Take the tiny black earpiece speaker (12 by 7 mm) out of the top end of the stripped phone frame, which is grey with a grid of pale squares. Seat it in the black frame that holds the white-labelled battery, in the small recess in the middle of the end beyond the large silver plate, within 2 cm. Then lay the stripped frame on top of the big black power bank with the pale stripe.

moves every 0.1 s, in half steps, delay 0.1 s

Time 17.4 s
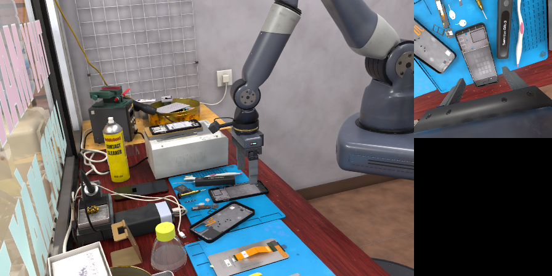C521 R523618477500600500477500597087e556481480

hold
hold
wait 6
R500514500
R501526498
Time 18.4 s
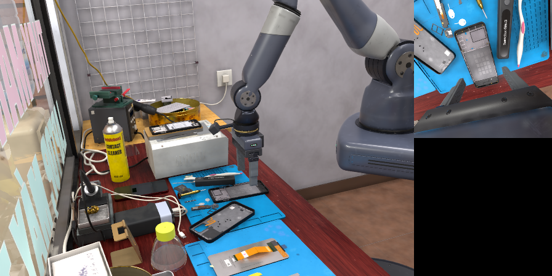C521 R523618477500600500477500597087e555482480

R501528498
R502526501
R502524501
R502520501
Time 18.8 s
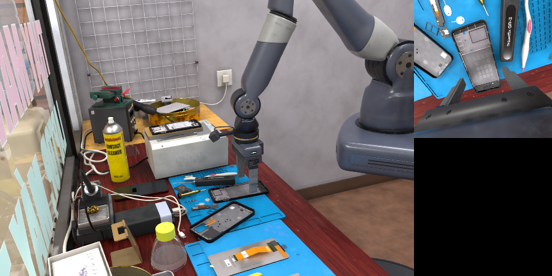C521 R522624477500600500477500597087e551486479

R502514501
R502510501
R502506501
hold
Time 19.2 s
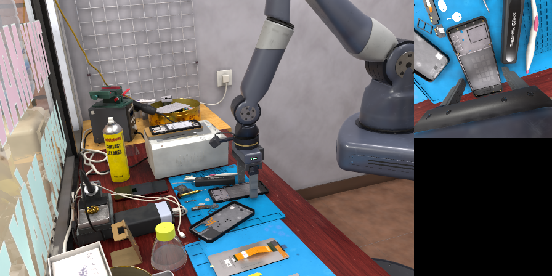C521 R522628477500600500477500597087e549489479

hold
R502498501500500500496
hold
R502498501500500500496
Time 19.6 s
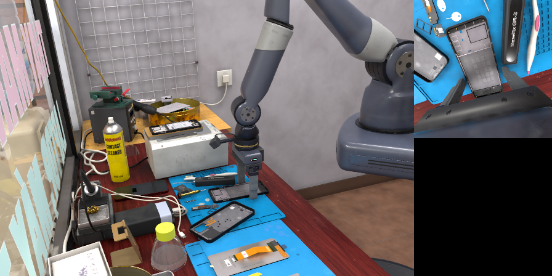C521 R522628477500600500477500597084e549489479

hold
R502498501500500500496
hold
R502498501500500500496
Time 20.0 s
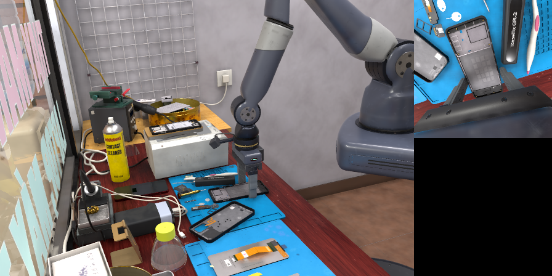C521 R522628477500600500477500597076e549489479

hold
R502500501500500500496
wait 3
R502488501
R502476501
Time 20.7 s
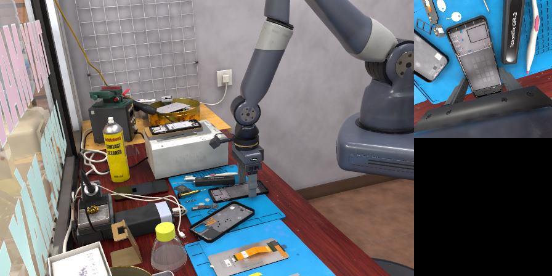C521 R522628477500600500477500597073e549489479

R502464501
R502456501
R502452501
R502456501
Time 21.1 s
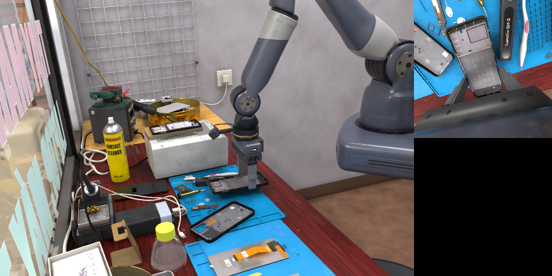C521 R522620477500600500477500597073e553484480

R502474501
hold
hold
hold
hold
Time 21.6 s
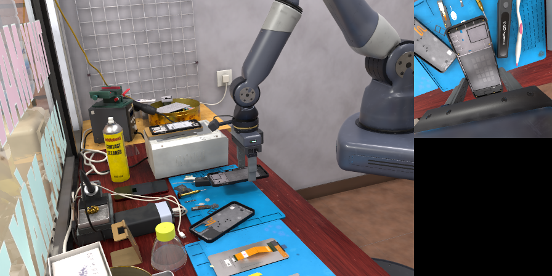C521 R522616477500600500477500597073e557480480

R483484490
R462468478
R447460467500498500500
R434460462500496500500
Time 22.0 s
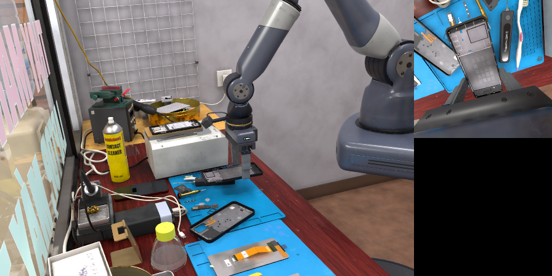C521 R517612473500600500476500597073e558480479

R424464456
R420474454499498502500
R417482452499498502500
R417490452
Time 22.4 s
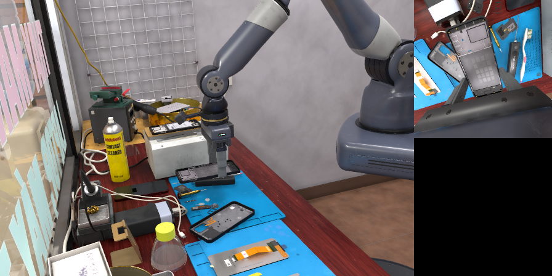C521 R500605464500600500474500597073e556482474

R416496454499498502500
R414498453499496502500
R417504452
R418510453500498500500
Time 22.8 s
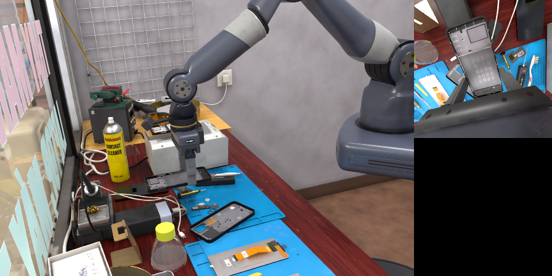C521 R481604453500600500472500596073e548493469

R429520459499498502500
R441526466499498502500
R457526475499498502500
R472522484
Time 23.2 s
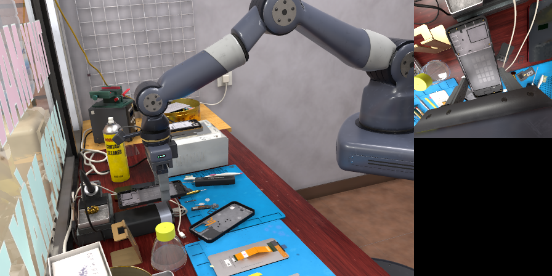C521 R466609445500600500471500596073e539509465

R488512493
hold
R502496501
hold
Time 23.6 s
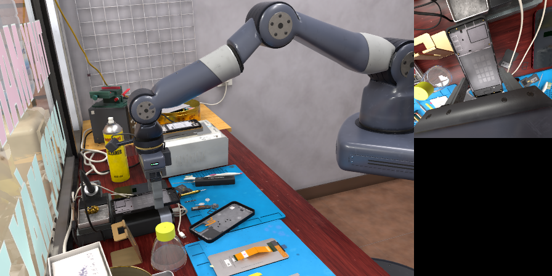C521 R463612444500600500471500596073e537516463

hold
hold
R502508501
R501520498
R501522498
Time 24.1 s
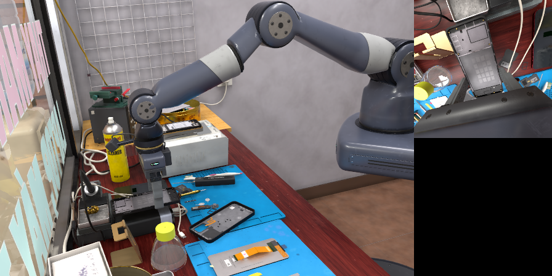C521 R463613444500600500471500596073e537516463

R503520499
R502516501
R502510501
R502506501
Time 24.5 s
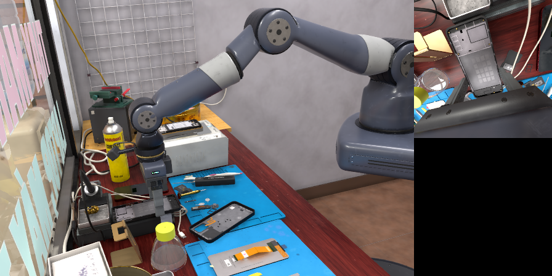C521 R463618443500600500471500596073e536520463

R502506501
hold
hold
hold
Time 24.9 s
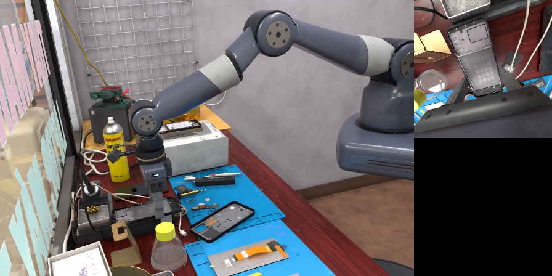C521 R463619443500600500471500596073e535521463

R504500500500498500517
hold
hold
hold
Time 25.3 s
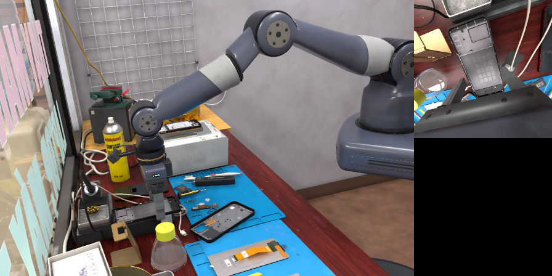C521 R463619443500600500470500595087e535520463

R502496501
R502484501
R502470501
R502450501
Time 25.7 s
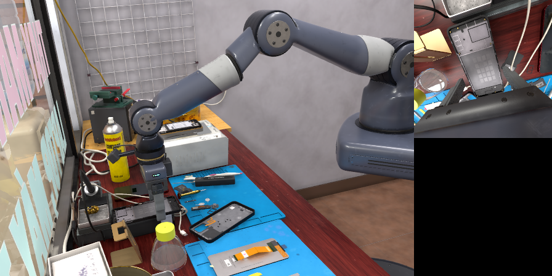C521 R463618443500600500470500595090e536520463

R502434501
R502422501
R502418501
R503430499
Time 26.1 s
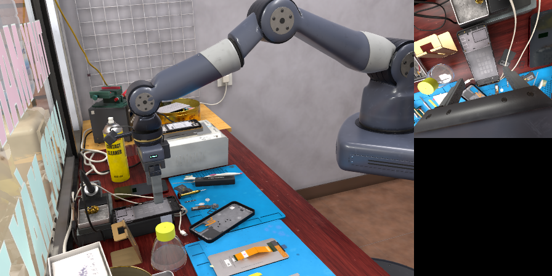C521 R463605443500600500470500595090e538512464

R504448500
R504472500
R502488501
hold
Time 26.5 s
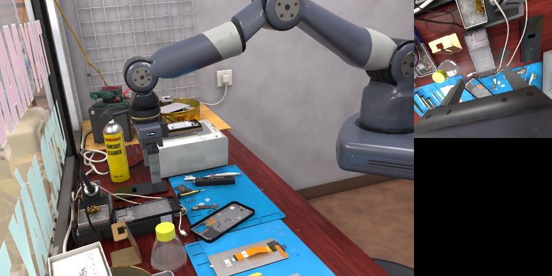C521 R463594443500600500470500595090e540507464

hold
hold
hold
hold
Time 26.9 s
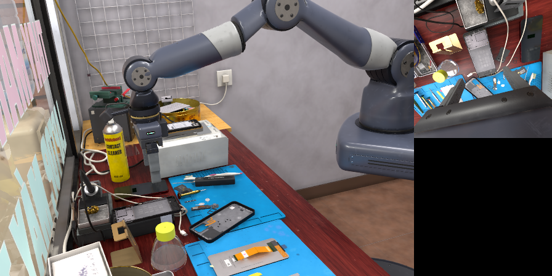C521 R463594443500600500470500595090e540507464

hold
hold
hold
hold
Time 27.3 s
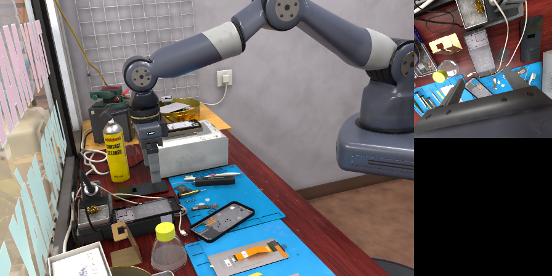C521 R463594443500600500470500595090e540507464

done
